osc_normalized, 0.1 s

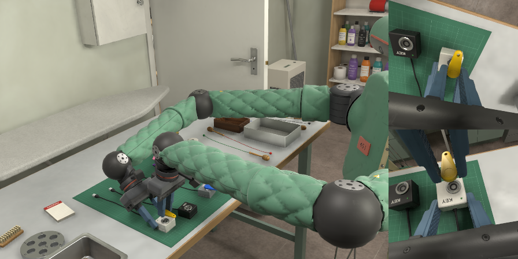R 824 -94 20, -43 60 -67, 81 59 0, 44. L 810 -66 69, 11 -14 -98, 81 59 1, 21. Camera 998 923 750, -26 -88 -40, -95 31 -6

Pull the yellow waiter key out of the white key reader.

[0.000, 0.000, 0.000, 0.000, 0.000, 0.000, 0.46, 0.001, -0.002, 0.004, 0.000, 0.000, 0.000, 1.00]
